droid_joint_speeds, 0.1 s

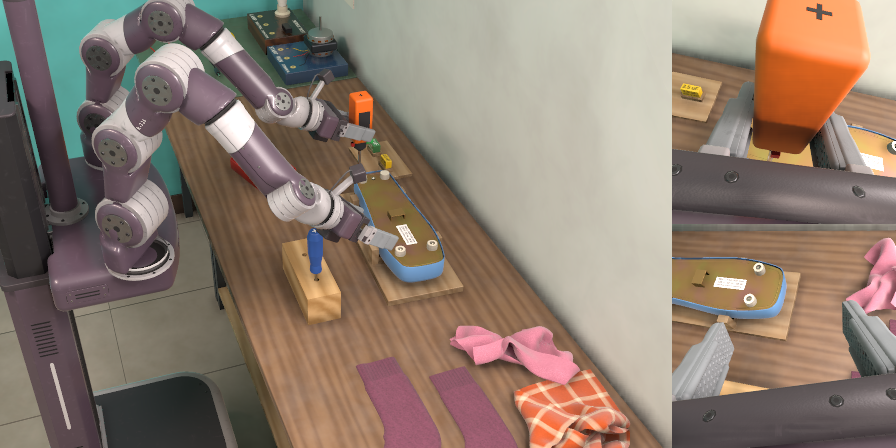R joints 37 5 19 116 85 40 56, 477 -328 255, 75 23 -62, 29 -96 -1, 94. L joints -30 10 36 92 63 -34 139, 584 15 253, 89 6 -44, 7 -100 0, 46. Torso joints 647. Base. Camera 5 -1496 1206, 26 76 -60, 95 -32 1

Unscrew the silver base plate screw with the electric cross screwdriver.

[0.00, -0.10, 0.19, -0.11, -0.03, 0.00, 0.03, 0.00, 0.45, 0.43, -0.30, -0.10, -0.69, 0.20, 0.43, 0.61, 0.003, 0.000, 0.000, 0.00]
